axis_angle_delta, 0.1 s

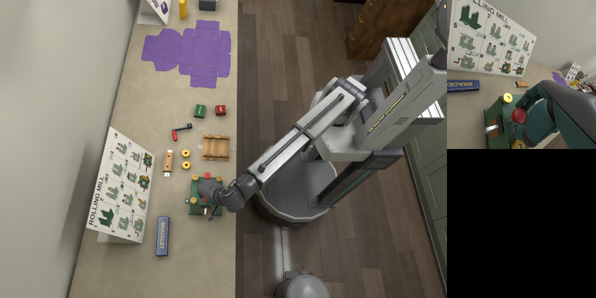R 670 429 205, 0 2 -100, 66 -75 -1, 28, tips 14 26 122, 24 68 123, 6 68 122, -8 29 71, -16 30 60. Base. Camera 688 820 1370, -7 -47 -88, -100 3 6

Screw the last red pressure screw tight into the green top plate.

position: 0.0 -0.1 0.1; rotation: 0.00 0.00 1.00 28.8; gripper: 3.1; thumb: 0.0 -0.1 0.0; index: 0.0 0.2 0.0; middle: 0.0 0.3 0.0; ring: 0.0 0.0 0.0; little: 0.0 0.0 0.0
base: 0.0 0.0 0.0
